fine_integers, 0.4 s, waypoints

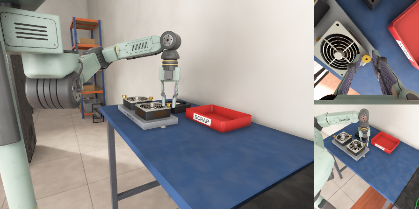R 628 -64 90, 0 0 -100, 57 -82 0, 29. Base. Camera 95 -542 255, 68 70 -24, 72 -69 1
62816,-6402,9049,29955,9428,-81,2928,0,0,0

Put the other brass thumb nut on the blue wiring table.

62828,-6347,9106,30903,-5707,-67,2931,-7,18,0
